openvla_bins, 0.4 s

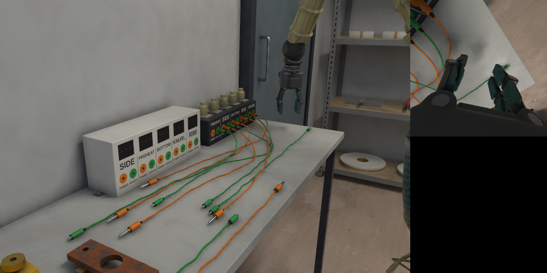R 333 -112 1397, 0 94 34, 100 0 1, 56. Camera 433, -1 -95 -32

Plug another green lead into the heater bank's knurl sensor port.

173 133 116 129 214 157 127
